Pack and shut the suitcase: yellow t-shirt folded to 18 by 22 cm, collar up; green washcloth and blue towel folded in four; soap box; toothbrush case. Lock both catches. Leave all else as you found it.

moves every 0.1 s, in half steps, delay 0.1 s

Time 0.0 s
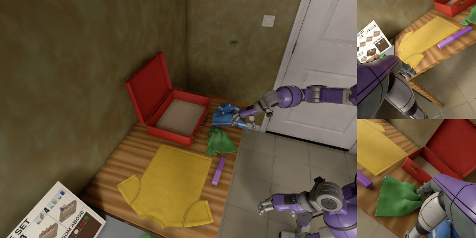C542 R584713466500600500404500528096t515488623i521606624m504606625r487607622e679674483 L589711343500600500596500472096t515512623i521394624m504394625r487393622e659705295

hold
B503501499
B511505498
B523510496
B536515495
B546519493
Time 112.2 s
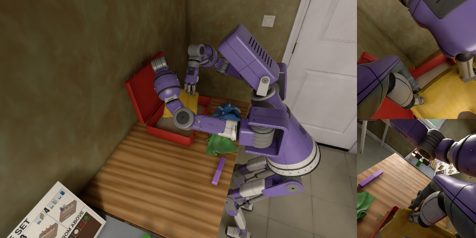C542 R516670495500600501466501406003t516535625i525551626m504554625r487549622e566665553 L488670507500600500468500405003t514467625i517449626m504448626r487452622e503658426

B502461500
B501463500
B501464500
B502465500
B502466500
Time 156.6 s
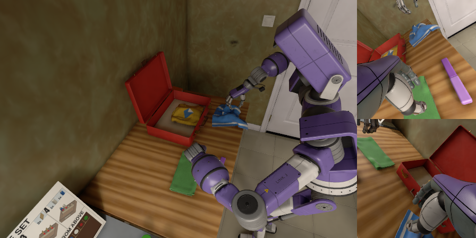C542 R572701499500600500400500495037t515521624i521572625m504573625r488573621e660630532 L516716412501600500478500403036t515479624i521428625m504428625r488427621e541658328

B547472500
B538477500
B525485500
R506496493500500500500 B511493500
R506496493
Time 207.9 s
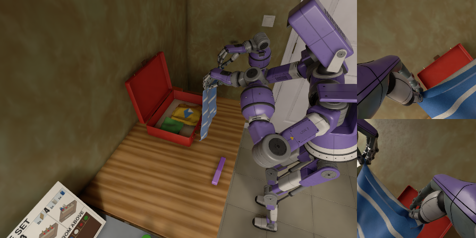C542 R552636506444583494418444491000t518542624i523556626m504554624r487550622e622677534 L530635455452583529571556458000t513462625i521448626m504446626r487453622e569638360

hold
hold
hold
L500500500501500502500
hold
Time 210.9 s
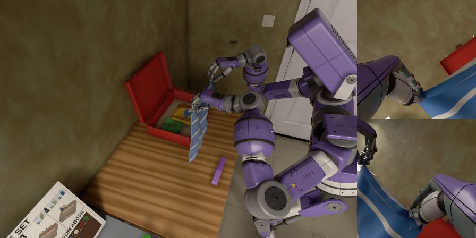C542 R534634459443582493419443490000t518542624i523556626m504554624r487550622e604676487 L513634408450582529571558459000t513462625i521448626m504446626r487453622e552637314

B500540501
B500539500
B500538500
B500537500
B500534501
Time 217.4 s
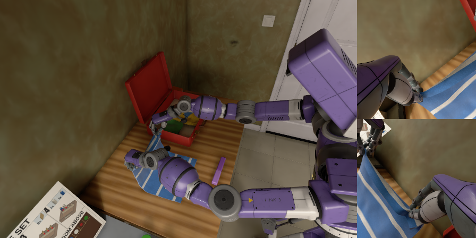C542 R464700443474597497404474492000t518542624i523556626m504554624r487549622e573663436 L444700392478597513584526452000t513462625i521448626m504446626r487453622e530654324

hold
hold
hold
hold
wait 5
R511506495501502497500 L513506495499500498500
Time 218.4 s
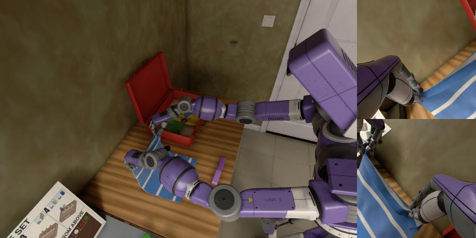C542 R465700443474597497404474492000t518542624i523556626m504554624r487549622e573663436 L444700392477597513583526451000t513462625i521448626m504446626r487453622e530654324

R520512491500504496500 L528514488498500496500
R528518490501504493500 L537520484498498494500
R530518489501502493500 L537518484497498493500
R534522488501502493500 L539522485497498493500
R538526486501504491500 L543528484494500492500e504508464
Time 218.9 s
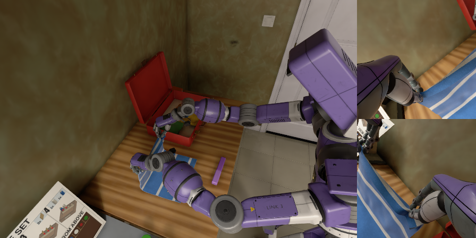C542 R472704441479598499402479494000t518542624i523556626m504554624r487549622e578671439 L452704389482598511585521452000t513462625i521448626m504446626r487453622e531657315

R539530485501502491500 L547532482494500492500
R544534486501502491500 L549532482496500491500
R548540486501500491500 L550540485496500491500
R552546484501500491500 L550544485497500493500
R550550485501500491500 L550548485495500493500
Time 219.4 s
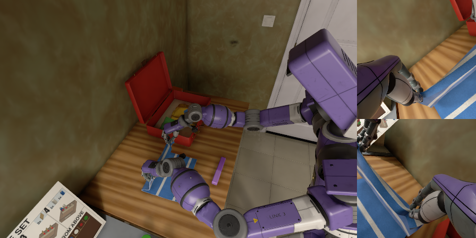C542 R483713437486599500401486496000t518542624i523556626m504554624r487549622e587681440 L465713385488599507586514452000t513462625i521448626m504446625r487453622e533662307

R549552483501500491500 L548550484494500492500
R544550486501500491500 L543550484494500492500
R541548489501500491500 L540550487496500491500
R537546489499500492500 L537548489497500493500e509514490
R531544491499500492500 L531544491497500493500
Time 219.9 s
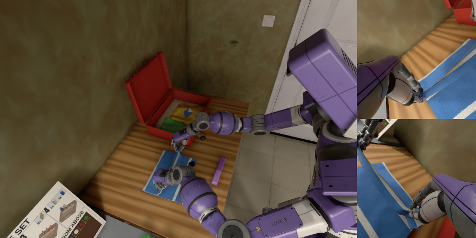C542 R495726433493600500400493496000t518542624i523556626m504554624r487549622e596689440 L476726381495600504587506451000t513462625i521448626m504447625r487453622e536667302

R527544493501500491500 L528542490495500493500
R525542492501500493500 L527542491495500493500
R521538493501500493500 L521538493
R519532494 L517534495498500496500
R512520497 L511520495498500496500
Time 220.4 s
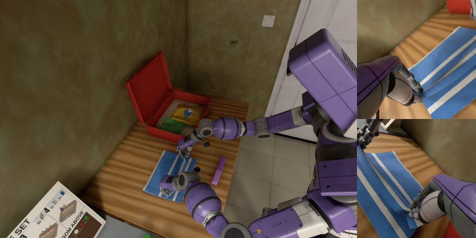C542 R501736431499600501400499496000t518542624i523556626m504554624r487549622e600692439 L483736379499600501587501451000t513462625i521448626m504447625r487453622e538671302

R504508500499500498500
hold
hold
hold
R504504498501500497500 L504504498499500498500
R506510498500500496500 L507510497497498497500
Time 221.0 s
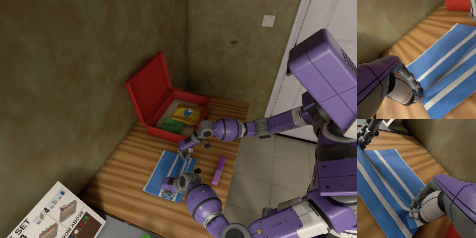C542 R502738431501600500400501496000t518542624i523556626m504554624r487549622e600693439 L484738379501600500587499451000t513462625i521448626m504447625r487453622e538671302

R509516496500502494500 L512516497495498493500
R511518495501502491500 L514518496495498493500
R511518495501502491500 L516518496495498493500
R509516496501502491500 L518518497495496493500
R508516494501502493500 L516518497497496493500
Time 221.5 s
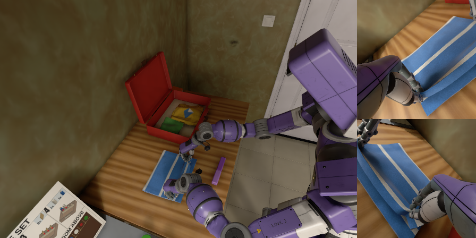C542 R505742430507600500400507498000t518542624i523556626m504554624r487549622e599693438 L488742378506600496588493453000t513462625i521448626m504447625r487453622e539673303

R507514495501502493500 L512514497498498494500
R506510498 L506508498
R502502499 L502504499499500498500
hold
hold
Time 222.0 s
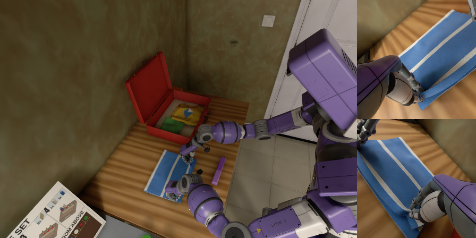C542 R506743430510599501401510499000t518542624i523556626m504554624r487549622e599693437 L489744378509599495588490454000t513462625i521448626m504447625r487453622e539673303

R504498500 L503496497
R507494501t499517493i498490496m500500499r500504501 L505494496t504479492i499510496m500503498r499496501
R509494501t498496499i498505499m500512501r499515501 L507492495t502499498i500493500m500489500r499482502
R509492501t497477500i499518499m500523501r499525501 L507492497t502518499i500479500m500482500r499473501
R509494501t498472500i499522499m500519501r500527500 L508492494t502524499i500475499m501478500r499473500
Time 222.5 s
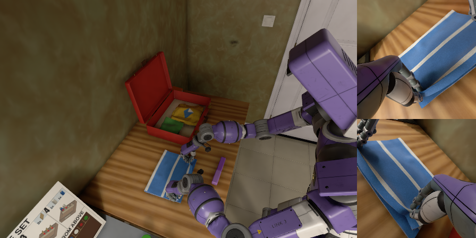C542 R508742430510599501401510499012t516537624i521562625m504565625r487564623e601694438 L491742377509599495588490455010t515464624i521441626m504437625r486437623e539673302

R508492499t499476500i500519500m500514500r501516499 L509494496t501523500i500480499m500483500r501485498
R508492499t500490500i500508500 L507494497t500511500i500490499m500491500r501493499
R507494501i500502500 L507494497
R504496500
R502496499 L502494499e495492498
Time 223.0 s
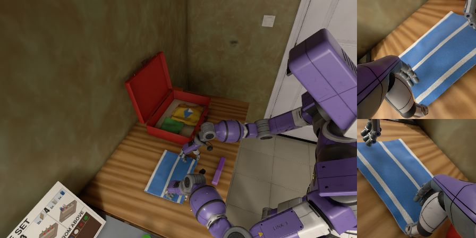C542 R509740430510599501401510499050t515514625i521579625m504579625r488579622e602694439 L492741376509599495588490454051t515486624i521420625m504421625r487421622e540673300

R500476496 L501474502t500499500e490484496
R500454494 L501454502e490478491
R499446492498498501500 L503448501500504500500
R501456493498494501500 L503456501500508500500
R505466496500486500500 L503466501500516500500
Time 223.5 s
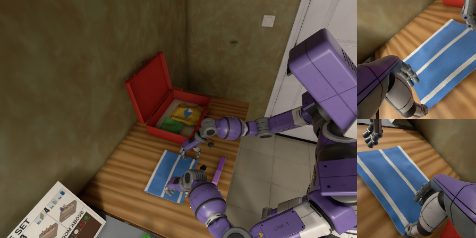C542 R510730428510600500401510496050t515514625i521579625m504579625r488579622e601693440 L493730376509600495587490451050t515486624i521420625m504421625r487421622e538668297

R508472499499480503500 L502470499503524501500
R512474497499478503500 L504472498503530501500
R517474495499474503500 L504472498503532501500
R522472495499472503500 L504472498503534501500
R524474494497472503500 L504474498503536503500
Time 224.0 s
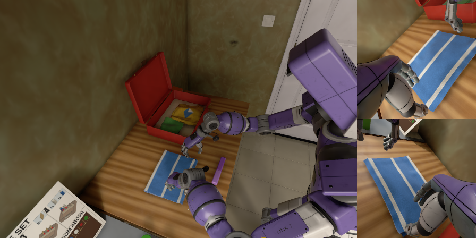C542 R513724427507600502403507476050t515514625i521579625m504579625r488579622e603691445 L494724376506600495572492431050t515486624i521420625m504421625r487421622e537663293

R530476494497470503500 L503474497503538503500
R535480491497470503500 L505478496504538500500
R540482492497470503500 L505480496504538500500
R542482491499470503500 L505482496503538503500
R544486492498472501500 L505486496503536503500e497484493
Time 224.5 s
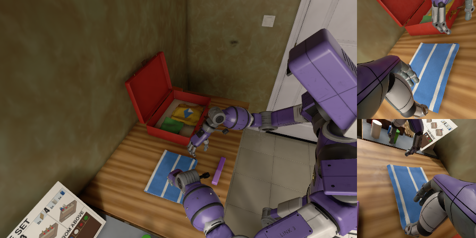C542 R522718425503600502413503451050t515514625i521579625m504579625r488579622e610690451 L495718375503600497545496411050t515486624i521420625m504421625r487421622e537659289

R547490493498474501500 L504490494503534501500
R547492493496476502500 L504492494503532501500
R545492494497478503500 L505494496503530501500
R543496495499480503500 L505496496503526501500
R542498495498480501500 L505496496503524501500
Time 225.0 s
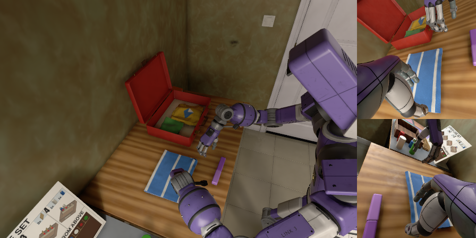C542 R534716423500600501425501434050t515514625i521579625m504579625r488579622e618690456 L496716374500600499519499402050t515486624i521420625m504421625r487421622e536658288

R540498496498482501500 L504498494500522500500
R538500497498484501500 L502500495500520500500
R523500497500490500500 L501500497500514500500
R508500499
hold
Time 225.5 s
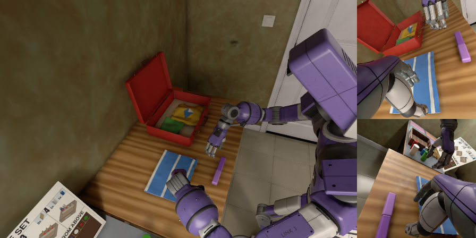C542 R541716423500600500433500426050t515514625i521579625m504579625r488579622e623690458 L496716373500600500504500400050t515485624i521420625m504421625r487421622e536658289

hold
B503500500
B514499500
B529498500
B543497500
B554497500
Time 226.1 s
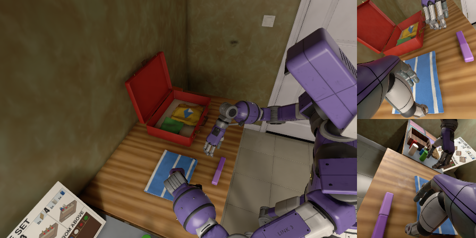C542 R532716427500600500433500426050t515514625i521579625m504579625r488579622e614690462 L488716377500600500505500400050t515486624i521420625m504421625r487421622e527658293

L496502502 B561496500
B564496500
B561496500
B553497501
B541497501
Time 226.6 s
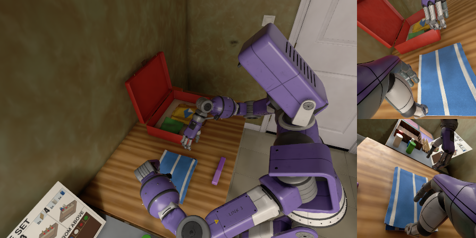C542 R505716439500600500433500426050t515514625i521579625m504579625r488579622e586690475 L461716389500600499505499400050t515485624i521420625m504421625r487421622e499658306

B528498500
B512499500
hold
hold
hold
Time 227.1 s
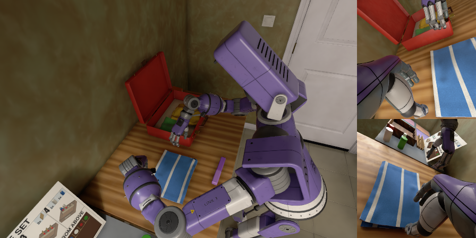C542 R497716442500600500433500426050t515514625i521579625m504579625r488579622e579690478 L453716392500600499505499400050t515486624i521420625m504421625r487421622e493658309

hold
hold
hold
hold
hold
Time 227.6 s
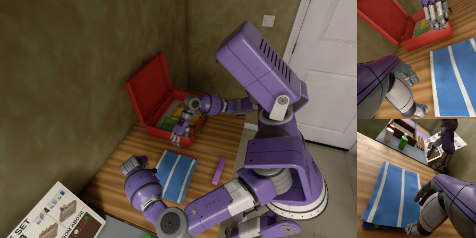C542 R497716442500600500433500426050t515514625i521579625m504579625r488579622e579690478 L453716392500600499505499400050t515486624i521420625m504421625r487421622e493658309

hold
R501506471500492500500t500499500i500501500m500501500r500501500 L510506519500508500500t500501500i500499500m500499500r500498500
R502510438500482500500 L524510537502518499500
R502516412498474501500 L534516555502526499500
R503518399498470501500 L537518562503532501500
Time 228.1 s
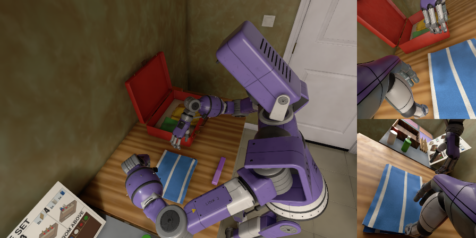C542 R497717434500600500439500421051t515514625i521580625m504580625r488580622e576692474 L456717397501600500497500400051t515486624i521420625m504420625r487419622e492660314

R504520392498468501500 L542522569502534499500
R503518393498468501500 L542520569502532499500
R503518405498472501500 L538518560502528499500
R503512425498478501500 L528514547503524501500
R503508455498486501500 L518508527
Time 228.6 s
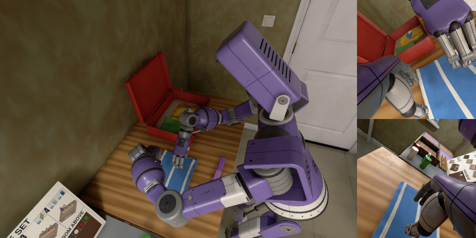C542 R498722408500600499462499408052t515514625i521580625m504580625r488580622e567696464 L466722414501600502470502405051t515486624i521420625m504420625r487419622e490665329

R499502483
R499500498 L500500500500500500500
hold
hold
R500502500 L500502500
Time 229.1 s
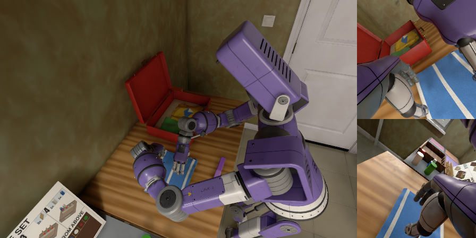C542 R498723404500600498466498406052t515514625i521580625m504580625r488580622e566696462 L467723416501600502466502406051t515486624i521420625m504420625r487419622e490666330

R502514499e502512504 L503516501499500498500e503526501
R504534498499500498500e498528510 L504536500e508564503
R504550500e495544515 L506554498e510594502
R501554502e493548518 L499554498500500500500e510596502
R500550500500500500500e492548516 L498550501e506586504
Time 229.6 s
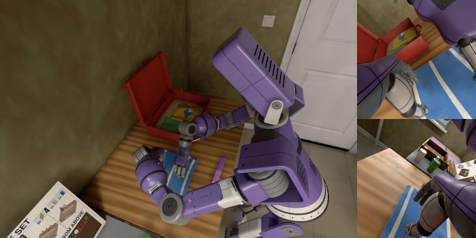C542 R499732404501600498466498406052t515514625i521580625m504580625r488580622e566703465 L468733416502600502466502406051t515486624i521420625m504420625r487419622e493682331

R498542501e490546513 L498542501e503576503
R498538501e490544513 L498536501e502568504
R498538501501500502500e491542515 L498536501e504566505
R498532501e488540514 L498530501501500502500e502566506
R496514502501500502500e488528514 L496512502e502550506
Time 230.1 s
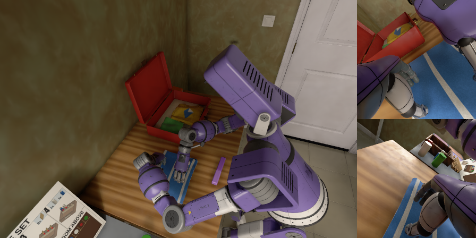C542 R499743404500600498466498406052t515514625i521580625m504580625r488580622e563715468 L467743416502600502466503406051t515486624i521420625m504420625r487419622e493700332

Re491510510 L496500502499500503500e502526506
hold
hold
L502504499
hold
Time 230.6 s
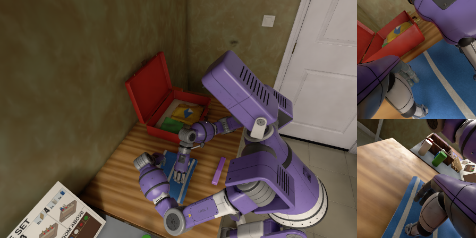C542 R498743405499600498466498406052t515514625i521580625m504580625r488580622e562716470 L467742416501600502466502406051t515486624i521420625m504420625r487419622e494703332

R500504500 L502504499
R500508500 L500508500
R500512500 L500512500
R500514500 L500514500
R502514499 L502516499502500499500
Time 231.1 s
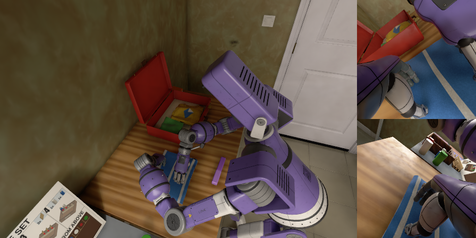C542 R498745405500600498466498406052t515514625i521580625m504580625r488580622e562716469 L467744416501600502466502406051t515486624i521420625m504420625r487419622e494704332

R502514499 L502516499
R500514500 L502514499
R500514500 L502514499
hold
R500510500
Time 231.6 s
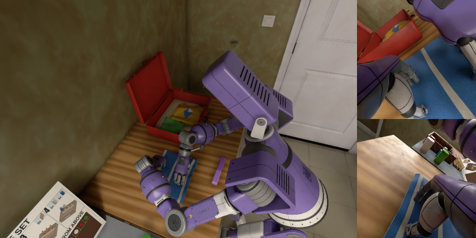C542 R499747404499600498466498406052t515513624i521580625m504580625r488580622e563717469 L467747416501600503466503406052t515487624i521420625m504420625r487419622e495705332

L500510500
Rm501501501
hold
Lm500499500
Rm500500501r500499500 Li500501500m501500500r500501500
Rt500505500i500495500m500495500r500495500 Lt500495500i500505500m500505500r500505500
hold
Ri500495500m500494500r500494499 Li500505500r500505500
Rt500505500i500495500m500495500r500494499 Lt500495500i500505500m500505500r500506500
Ri500495500m500495500r500495500 Li500505500r500506500
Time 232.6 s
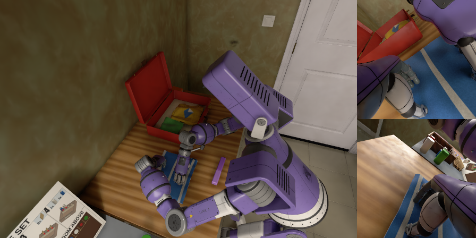C542 R499747404499600498466498406047t515514625i521576625m504575625r488574622e563717469 L467747416501600502466502406046t515486624i521424625m504424625r487424622e495705332

Rt500505500i500495500m500495500r500496500 Li500505500m500504500r500506500
R501510502t500506500i500495500m500495500r500496500 Lt501495500i500505500m500504500r500506500
Ri500495500m500495500r500495500 Li500505500m500504500r500506499
Rt501506500i500495500m500495500r500495500 Lt501494500i500505500m500504500r500506499
Rt501507500i500494500m500495500r500495500 Li500505500m500504500r500506500
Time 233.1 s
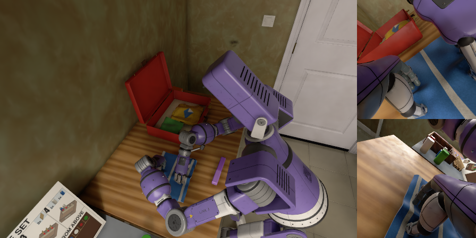C542 R499747404499600498466498406039t514516625i521570626m504569625r488567621e563717469 L467747416501600502466502406039t515484624i521430626m504430625r487434622e495705332

Rt501507500i500494500m500495500r500495500 Lt500494500i500506500m500504500
Rt500508500i500494500m500494500r500495500 Lt500493500i500506500m500504500r501505500
Rt500508500i500494500m500494500r500495500 Lt500493500i500506500m500504501r501506500
Rt500504499i500493499m500494499r500495500 Lt500493500i500507500m500504501r500506500
Ri500493499m500494499r500495500 Lt501492499i500508499m500505500r500505500
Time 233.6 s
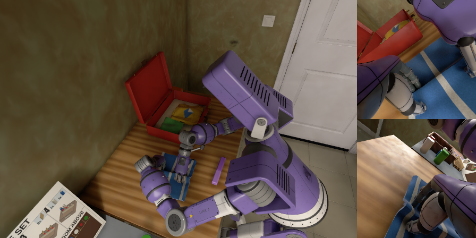C542 R499747404499600498466498406028t514519625i521562626m504562626r488559622e563717469 L467747416501600503466503406028t514479625i521436626m504436626r488442622e495705332

Ri500494500m500494500r500495500 Lt501492499i500508499m500506499r500506500
Ri500495500r500495500 Lt501492500i500508499m500506500r500506500
Ri500495500m500495500r500495500 Li500507499m500505500r500506500
Ri500494500m500495500r500495500 Lt500493500i500507499m500505500r500505499
Ri500494500m500495500r500495500 Lt500498499i500507499m500506499
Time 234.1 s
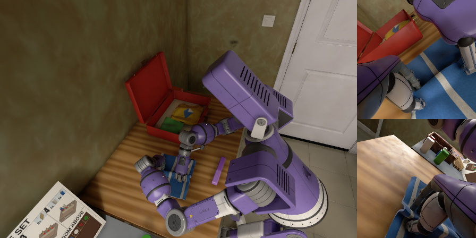C542 R498747404499600498466498406020t514519624i521554626m504555625r487551622e563717469 L467747416501600503466503406014t515473625i521445626m504443626r487450622e495705332

Ri500493499m500495500 Lm500506500
Rm500494500 Li500507498m500506499
Rt501507499i499498499m500499499 Lm500506499
Rt501517498i499494498m500497498 Lt500491499m500502499
Rt502525495i498490496m500495497 Lt501482496i499508497m500504498
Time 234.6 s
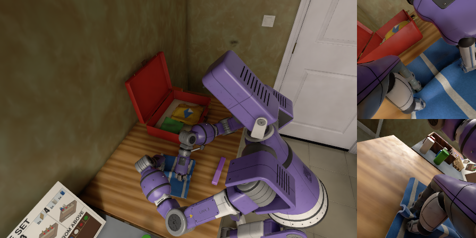C542 R498747404499600498466498406014t514520624i521547625m504550625r487547622e563717469 L468747416501600503465503406011t515475625i522450625m504449626r487452622e495705333

Rt503529492i498487494m501493497 Lt502474492i498513494m501506496
Rt503528492m501492497 Lt502472491i498514494m501507496
hold
Rm500491496
Rt503527492m500490496 Lt502474491i497513494m500507497
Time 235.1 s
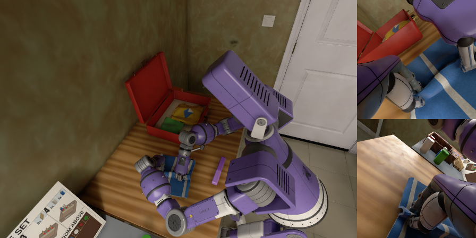C542 R498747404499600498466498406007t514526624i523547625m504549625r487547622e563717469 L467747416501600503466503406005t515471624i523452625m504449625r487452622e495705332

hold
Lm500508497
Rt504528491m503492496
hold
Lt503473491i498514494
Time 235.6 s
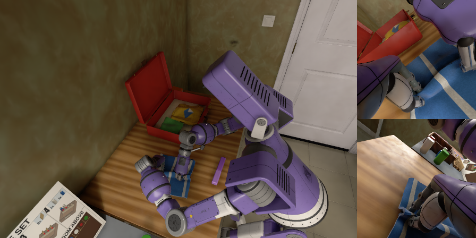C542 R498747404499600498466498406006t513527624i523547624m504548626r487547622e563717469 L468747416501600503466503406005t515471624i521452625m503450625r487452622e495705332

hold
hold
Lt503472491m502508497
hold
hold
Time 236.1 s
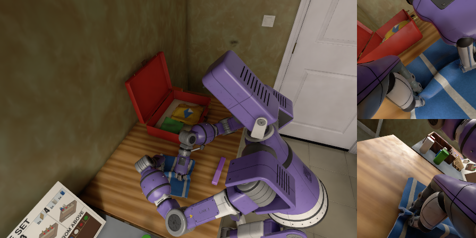C542 R498747404499600498466498406005t513527624i523546624m505548626r487547622e563717469 L467747416501600503466503406004t516471625i522453625m504451626r487453621e495705332

Lt502471490m500509496
hold
hold
hold
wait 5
R502492499 L500492500
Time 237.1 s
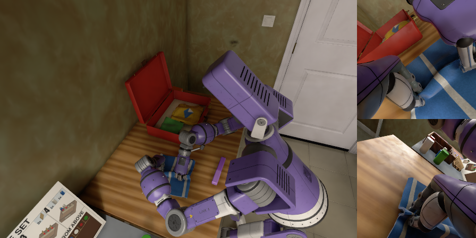C542 R498747404499600498466498406005t513527624i523546624m505548626r487547622e563717469 L467747416501600503466503406003t515471625i522453625m503452626r487453621e495705332

R502474499501502497500 L498472501
R499456498 L499454503499502498500
R497446497499504498500 L499444503
R497438497 L500438504498502501500
R497434499 L498434505498502501500
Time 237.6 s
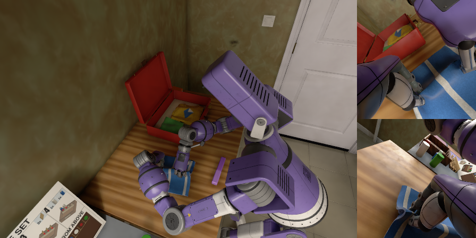C542 R498736404500600498464498407005t513528624i523547624m505549626r487547622e559714470 L467736417501600501465502406002t515470625i522453625m502452626r487453621e492701333

R496428500 L499428507
R494424500502502499500 L497422508500502500500
R492420501 L496420510
R491420504 L494420511
R489420505 L492420512498502501500
